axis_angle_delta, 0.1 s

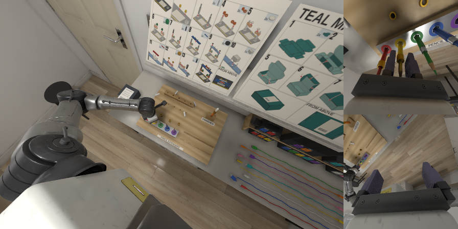R 300 -330 596, 0 0 -100, -39 -92 0, 94. L 324 276 126, 0 0 -100, -45 -89 0, 25. Base. Head 37 69. Camera 205 34 814, 29 22 -93, 60 -80 0

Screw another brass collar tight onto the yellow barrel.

right position: 0.0 0.0 0.0
left position: 0.0 0.0 0.0; rotation: 0.03 0.01 1.00 2.1; gripper: 0.0
base: 0.0 0.0 0.0
